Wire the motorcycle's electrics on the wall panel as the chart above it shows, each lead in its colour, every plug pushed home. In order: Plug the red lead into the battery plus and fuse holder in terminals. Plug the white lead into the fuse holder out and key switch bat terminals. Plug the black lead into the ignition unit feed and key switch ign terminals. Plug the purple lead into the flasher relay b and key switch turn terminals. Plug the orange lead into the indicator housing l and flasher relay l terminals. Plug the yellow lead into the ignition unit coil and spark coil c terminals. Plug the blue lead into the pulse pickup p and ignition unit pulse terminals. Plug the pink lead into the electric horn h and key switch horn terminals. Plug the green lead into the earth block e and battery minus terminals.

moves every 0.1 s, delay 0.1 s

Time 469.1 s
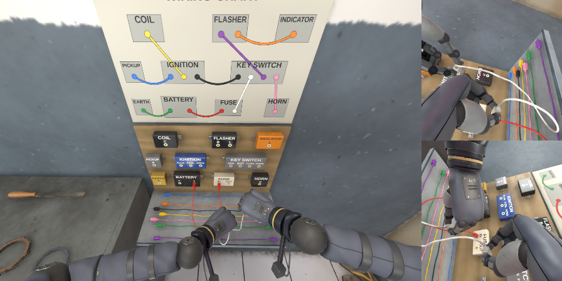C539 R529631332500576565410472533001t516535624i516557626m506545564r490543557l478542552e624588263 L513656332508575566412536470000t515464625i517442626m507455563r490457556l478458551e410618273 E500539

R501492543502485503500 L504498544503514496500
R502493543502486503500i502486495r500501499 L502499544503514497500
R502493540503488503500 L502499540502513497500
R502494531502491503500 L501498531502509497500
R501496520501494502500t501511497i501487496 L500499520501506498500t502487495i501513495
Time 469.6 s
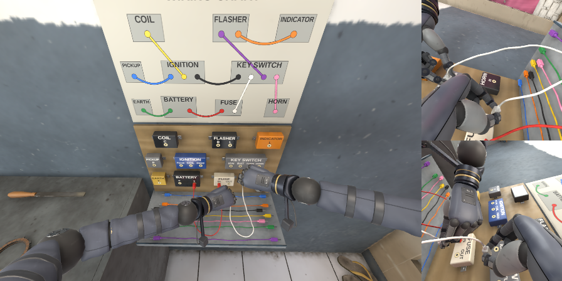C539 R529627353479573565406467507001t516535624i516557626m506545563r490543556l478542551e623572278 L518655354530570565409542496000t515464625i517442626m507455563r490457556l478458551e413607287 E500539

R501497509t501507498i501492497 L500499509t502491497i501509497
R500499501500499500500t501505499i501493498r500500501l501500501 Lt502493498i501507498
Rm500499501r500499501 Lt502492498m500500501r499501501l501501501
Rm500499502
R500500500t500507498r500499501l500499501 Lm500500502
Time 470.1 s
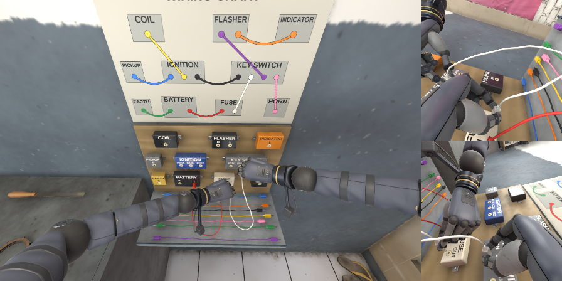C539 R529625359474572565406465501002t516534624i516557626m506545563r490543557l478542551e620565284 L518654359534569564410544501001t515464625i516442626m507455563r490457556l478458551e415605291 E500539

hold
R500500500
hold
hold
R499500503500499500500 L500500502500501500500
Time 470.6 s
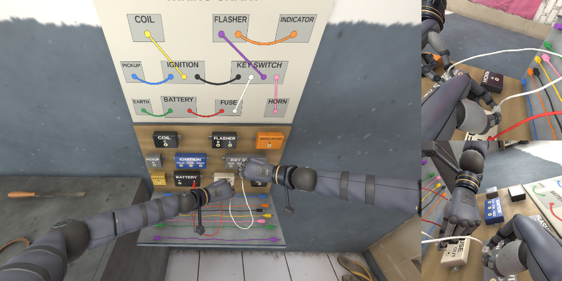C539 R529626359474572565406465501001t516534624i516557626m506544565r490542558l478541552e620565284 L518654359534569564410544501001t515464625i516442626m507455565r489458557l479459552e415605290 E500539

R498500508499497500500 L500499506
R499500509498496500500 L500499508500501500500
R500499506499497499500 L500500505500502500500
R501500503499498499500 L500500503
R500499504 L500499504
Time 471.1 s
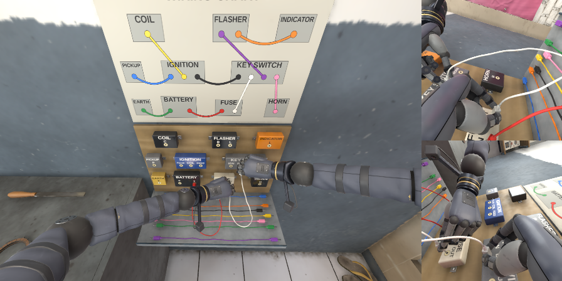C539 R529626361472573562406466498001t516534624i516557626m506544565r490542558l478541552e617559288 L518654361535569563410544503001t515464625i516442626m507455565r489458557l479459552e417604292 E500539

R500500505 L500499505
R501500506 L499500506
R501501505 L499501506
Rt500507498 Lt499491497i501510497
R500501503t500509498i502491497m500500499l501501500 Lt499489497i501511496m500500499
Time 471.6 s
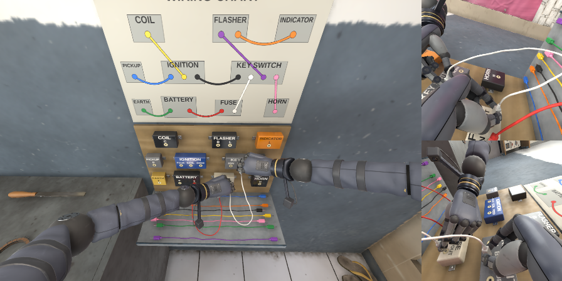C538 R529625364471573562406466497001t516535624i516557626m506544565r490542558l478541552e615557291 L518654364536569563410544503000t517464625i516442626m507455565r489458557l479459552e418603294 E500539

Rt500510497i502489496r500501499l501501499 Lt499488496i502513495m500500498r500499499l500499500
Rt500512496i502488495l500501499 Lt499486496i502515495l500499499
Rt500513496i502486495m500501499r500501498 Lt500485495i503515495
Rt500514495 Li503515494
Lt499485495i503516494r500500499
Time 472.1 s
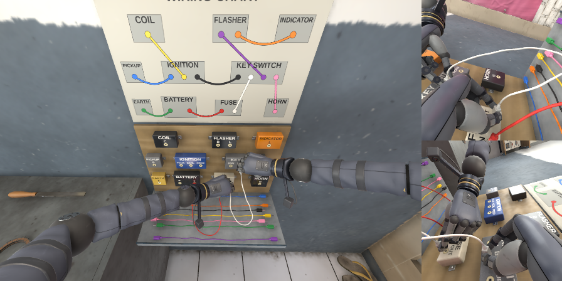C538 R529625364471573562406466497001t517535624i516557626m506545564r490543557l478542551e615557291 L518654364536569563410544503000t517463625i516442626m507455563r490457556l478458551e418603294 E500539

Rm500500499
Ri502485494
hold
hold
R502502507 L498502507
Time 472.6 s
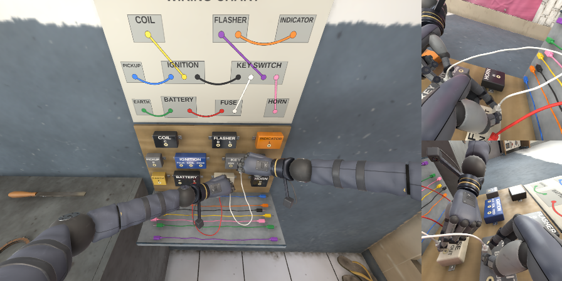C538 R529625364471573562406466497001t517535624i516557626m506545563r490543556l478542551e615557291 L518654364536569563410544503000t516464625i517442626m507455563r490457556l478458551e418603294 E500539

R503502511t500521492i504478491m500500501 L497502511t500477491i503523490
R503502513t501528487i506471485 L497502514t501470486i505530485
R503503514t502529487i506470485 L498503514t502469485i505531484
R503503516m500500499 L498503516
R503504517t501528487i506470484 L497503518
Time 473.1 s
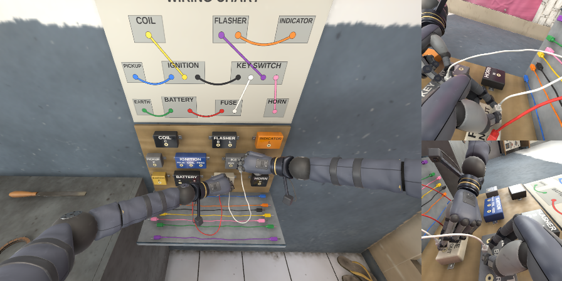C538 R529626367471573561406466496000t517536623i516557626m506545564r490543556l478542551e614557294 L518655367537569562410544504000t517462624i517442626m507455563r490457556l478458551e419603296 E500539

R504504518 L496504519
R504505515 L496504516
R504504515 L496504516
hold
hold
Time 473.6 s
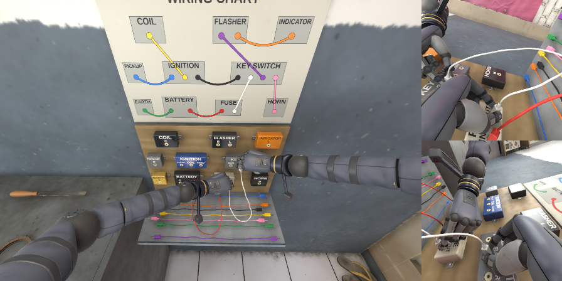C538 R529626369470573561406466496000t518537623i516557626m506545563r490543556l478542551e612557296 L518655369537569562410544505000t517462624i516442626m507455563r490457556l478458551e421603298 E500539

hold
hold
R502502507t500522490i504475488 L498502508t501476489i505526488
R500501500t500509497i502490496 L500500501t500490497i502510497
R499500499t500499500i499500500 L500500500t500501500i500499500
R499499498t500498500i499502500 L500498499t500501500i499498500
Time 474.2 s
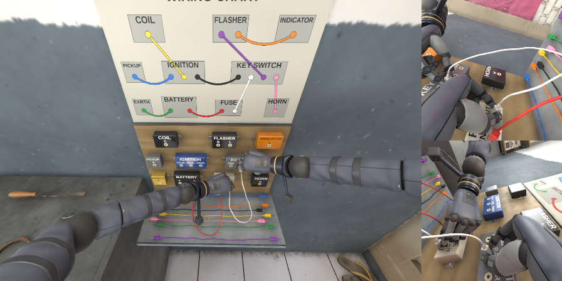C539 R529625367471573562406466497001t518536624i517557626m506545563r490543556l478542551e614557292 L518654366536569563410544504000t517463624i516442626m507455563r490457556l478458551e419602295 E500539

R500495497t500498500i499503500 L499495497t500502500i499497500
R501493493t501497500i500504500 L498492494t500503500i499497500
R502493484500501500500t499496500i499505500m500500502r500500503l500500502 L497491484500499500500t499505499i500495499m500501504r500501502l500501501
R502495473500502499500t498496500m500499507r500499504l501498505 L496492473500498501500t498505499i500497499r500502506l501502505
R501500460500503498500t497498501m500499505r500496505l500499503 L496495460500497503500t498503500m500502505r500501505l500502504
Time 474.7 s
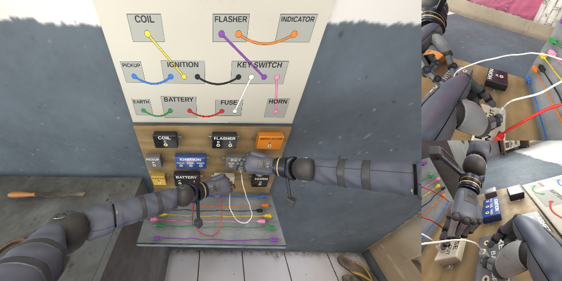C539 R530623361472573562406466498009t518530624i516563626m507545564r490543557l478542552e617556289 L517651361535569563410543502007t517468624i515437625m507456565r490458557l478459551e415601293 E500539

R499504450500503497500m500499507r500498505l501498505 L496497452499497503500m500500506r500501503l501502506
R499507446499503496500m500501504r500501504l501499504 L496499447499497503500r500502503e480504484
R500507446499503496500r500501503 L494499447499496504500m500499504r500502503l501500504e482505484
R501509451499505497500m500500502r500500502 L491500451499495504500r500501503l500500502e484507482
R502513457499507496500r500499502l500500501 L485503457498493504500m499500502
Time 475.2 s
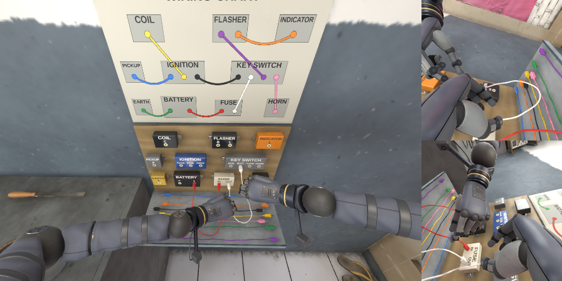C539 R530626335481576563404472504010t515529625i515564626m507545572r490541564l479539559e628567271 L514650336526572564407538495010t515471624i515435625m507457572r490461564l479461559e404603286 E500539

R505518468498510495500e504518479 L475505470497490505500r500499501
R508523479497513495500m500500502 L465508481496487506500r500499501
R510526488497515495500 L458510489496485506500m500500501r500499501
R511529492497516495500 L454511493496484506500
R512529493496517495500 L453511494496484507500e480496482
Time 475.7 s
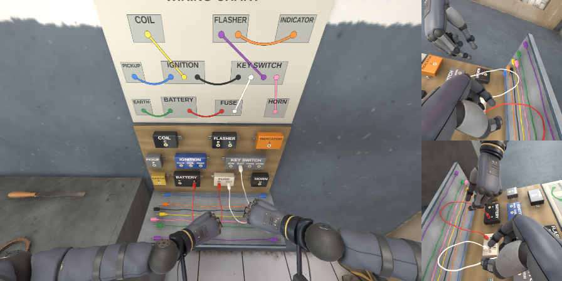C539 R535637322501579561405481526010t515529625i515564626m507544574r490541566l479539559e629579260 L496654323505577563408528473009t515470624i515435625m506457574r490460565l478461559e395606274 E500539

R512529493496517494500 L454511494495483507500e483495484
R511527496497517494500 L456511496495483506500e486496485
R510525498498518495500 L458511499496483505500e489497486
R509522501498518497500 L462510502497482504500e494500488
R509520503498518498500 L467509505498482504500e498502492
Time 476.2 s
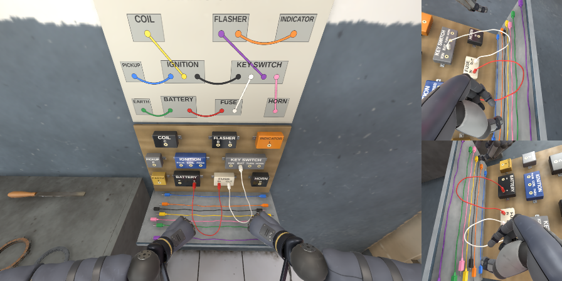C539 R542651320527581552418491556010t515529625i515564626m507544574r490541566l479539559e625591260 L471660321479581554419516444009t515471624i515435625m506457574r490460566l478461559e386604265 E500539

R509519505499518498500 L469510506498482504500e500503495
R508518506499518497500 L469510507498482503500
R508517507499518497500 L469509507498481503500
R507518506499519498500 L469509507498481503500
R507518507499519498500 L470509508498482503500
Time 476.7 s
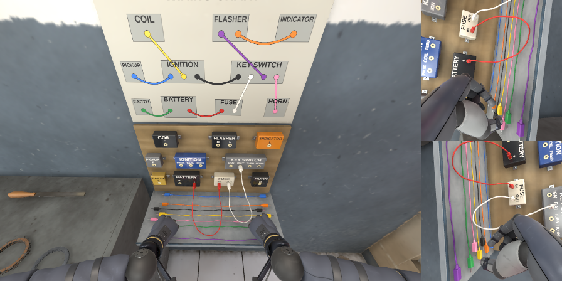C539 R547661322545581538440496580010t515529625i515564626m507544574r490541566l479539559e616602261 L454665323458582540441509420009t515471624i515435625m506457574r490460566l478461559e385605261 E500539

R507517509499518498500 L472509510498482503500
R507514517499518498500e478515512 L477508518498482503500
R505511527499518498500e474513518 L483507528498482503500
R503508538500518497500e468513523 L490506539498482504500
R501506545500518497500e464511527 L496505546498482504500e533510531
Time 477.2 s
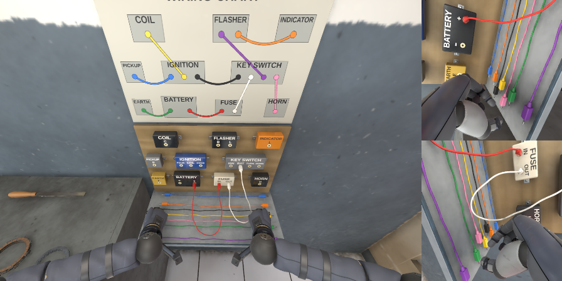C539 R551669331558579519471499596010t515529625i515564626m507544574r490541566l479539559e605611266 L441669333444580520471503404009t515471624i515435625m506457574r490460566l478461559e389609263 E500539

R501504547500518497500 L498504547499483504500e537508532
R501503544500516497500 L498503544499484503500e536505529
R501502533500512498500 L499502533499488502500
R500501521500507499500 L500500521500492502500
R500500510500504500500 L500500509
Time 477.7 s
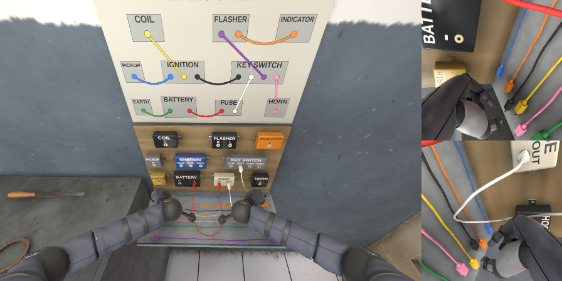C539 R552671351564576501499500600010t515529625i515564626m507544574r490541566l479539559e586615279 L439671353436577501498499400009t515471624i515435625m506457574r490460566l478461559e407612278 E500539

R500499503501501500500
hold
hold
L500500500
R500502500 L500501500
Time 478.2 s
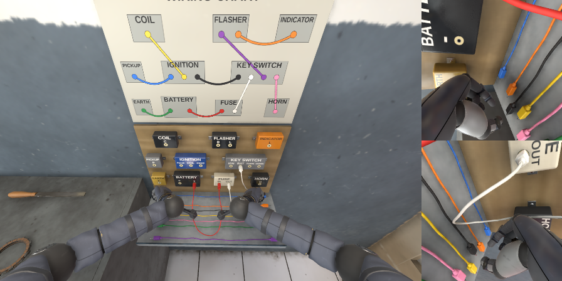C539 R552671353565576500500500600010t515529625i515564626m507544574r490541566l479539559e584615281 L439671355436577500500500400009t515471624i515435625m506457574r490460566l478461559e410612280 E500539

R500505500 L500505500
R500510500500501500500 L500511500
R500516500500502500500 L501516500
R500518500 L501518500
R500516500500501500500 L501516500
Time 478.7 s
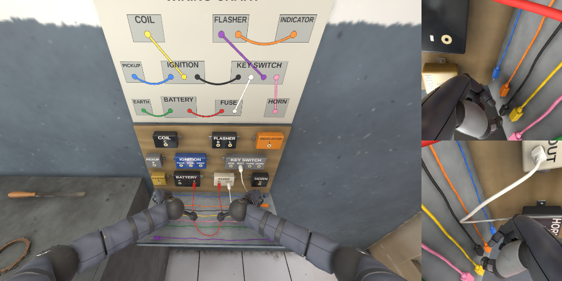C539 R552676353565576499502500600010t515529625i515564626m507544574r490541566l479539559e582616281 L439676355436577500500500400009t515471624i515435625m506457574r490460566l478461559e411614279 E500539

R500511500 L500511499
R500505500 L500505499
Li499499500
Lt501496499i500503499m500500499
Rt501500499 Lt501492498i501507498m500500497r500500497l501499498
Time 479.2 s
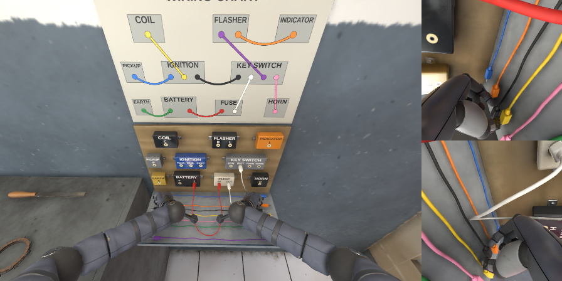C539 R552680354565576499503500600010t514529625i515564626m507544574r490541566l479539559e579617280 L439680355436577500499500400009t514470624i515435625m506457574r490460566l478461559e413615279 E500539

Ri500500499 Lt501491498i501508498
Rt501506500i501494500 Lt502490497i502509498m500500497r500500497l501499497
Rt500504500 Lt501491497i501509497m500500497r500500497
Rt500504500 Lm500500497l500500498
Rt500505500i501492499 Li502510497m500500497r500500497l500500498
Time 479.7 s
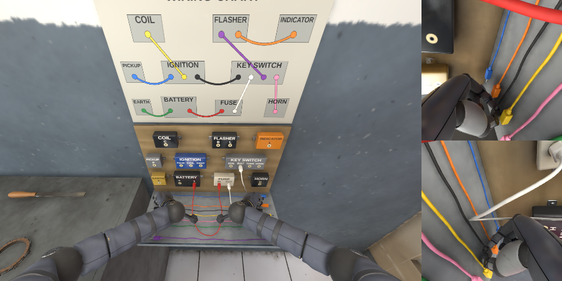C539 R552680354565576499503499600005t515533624i515561626m507544574r490541566l479539559e580617280 L439680355436577500499500400000t515463622i516440624m506457570r490460562l479460556e413615279 E500539

Rt500504500i501492499 Lt501494498i501508498m500500497l500500498
Rt500502500 Lt501492498i502509497m500500497r500499497l500499498
Rt501506498i502491497m500499499 Lm500500497l500499498
Rt501512496i502485495m500500497r500500497l500500498 Li502510497m500500497r500499498l500499498
Rt501517494i503482493l501500497 Lt501491497m500499498r500499498l500499498
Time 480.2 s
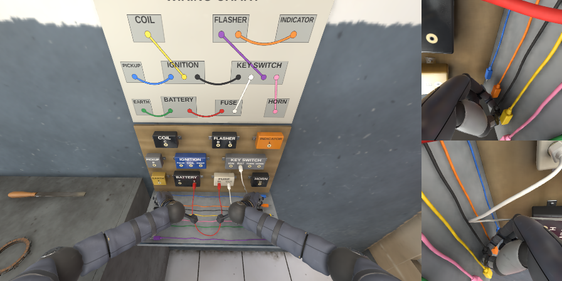C539 R552680354565576499503499600001t515535625i516558626m507544574r490541566l479539559e580617280 L439680355436577501499500400000t515463623i516441624m506457565r490459558l478459553e413615279 E500539

Rm500500497r500500497
Rt502515495m500500497r500500497l501501497
Rm500500497r500500497 Li501511497m500499499r499499499
Rm500500497l500500498
Rt502515495m500500497r500500497l500500498
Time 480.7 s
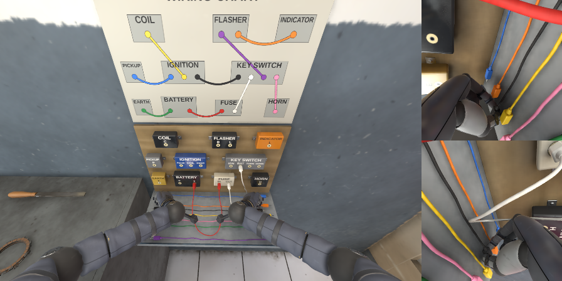C539 R552680354565576499503499600000t515536624i516557626m507544569r490541561l479540555e580617280 L439680355436577501499500400000t515463623i516441624m506455563r490458556l478458551e413615279 E500539

hold
R500500499m500500497r500501497l500501498 L499500500t501490497i502511496r500499500
R500496498 L500496499
R500490495500499500500t502514496i503484495m500500497l500501498 L500490495500501500500t501491498i502510497
R499485488500497500500t501509497i502489496r499501499 L501485487501503499500t501495499i501505499
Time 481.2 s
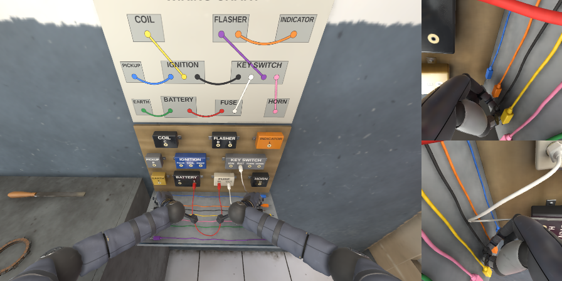C539 R552679353565576499502500600000t515535624i516557626m507544565r490541557l479541552e580617280 L439679354436577500499500400000t515463623i516441624m506455562r490457556l478458551e413615278 E500539

R498485476500494501500t501507498i502491497m500501499 L501485476501506499500t500497499i500503499m500500501e475495488
R498489461501490501500t501509498i501490497e531498480 L500489462502510498500t501496499i500504499m500500502r500501501e467495479
R499494450502487501500t501511497i501488496r500501500l500500501e536497474 L500493450502513497500t501494498i501506498e462494470
R499497444502485501500t502512497i502487496e536496470 L500497444503515497500t501493498i501508498m500500501e462492466
R497497445501484501500t502513496i503485495l500501500e533494470 L502497445503516497500t501492498i501509497m500500499r500499499
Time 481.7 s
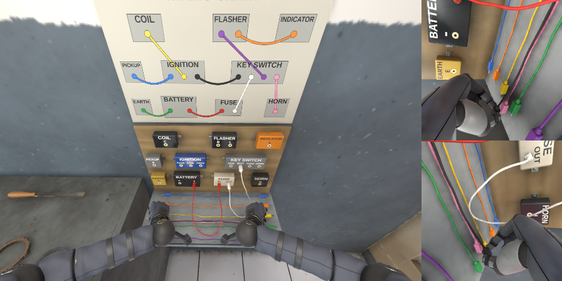C539 R551673335562577511486497599001t514535625i516557626m507545564r490542557l478541552e593616272 L440673336440579514482504402001t515464624i516440625m507455564r490458557l478458551e399613269 E500539

R495495452501483502500t502515495i503484494m500500499r500501499e529491475 L505496451503517497500t501490497i501510496
R491491462501482502500t502516494i502483493 L511491462503517497500t501489496i502511496
R487485475502482502500 L519484475503518497500
R482477486502482502500 L526477486503518496500t501488496i502511496
R478470496501483502500 L533470495503517496500
